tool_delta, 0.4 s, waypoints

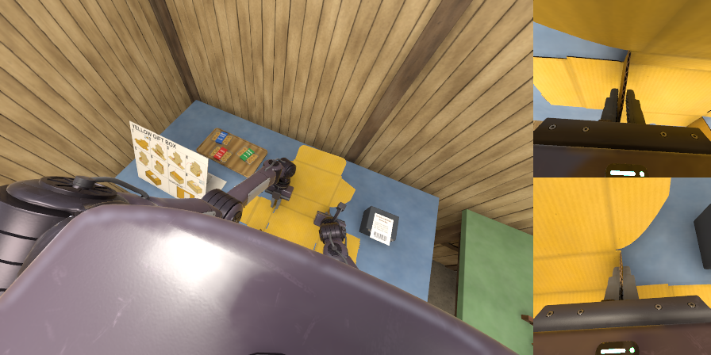R 265 814 257, 25 79 56, 91 0 -41, 2. L 37 830 310, -17 90 -40, 92 -1 -40, 12. Base. Camera 878, 0 88 48, 100 0 0

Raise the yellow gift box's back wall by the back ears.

R499500502500501500528 L500500500501500500488 B500500500
